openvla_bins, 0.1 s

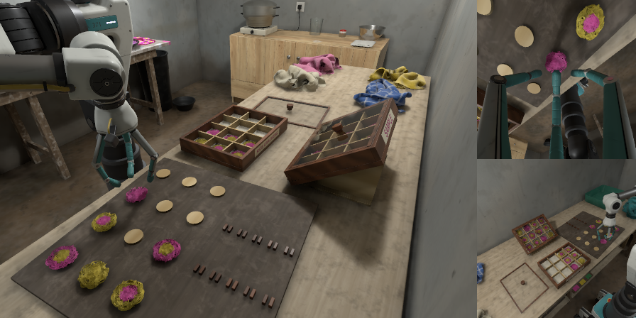R -257 38 694, -2 74 67, -96 -21 20, 63, tips 0 -42 200, 36 21 200, 27 -15 166. Base. Camera 472, -1 -83 -56

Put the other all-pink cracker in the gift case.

130 134 127 128 128 128 92 128 128 128 128 128 128 128 128 128 128 128 128
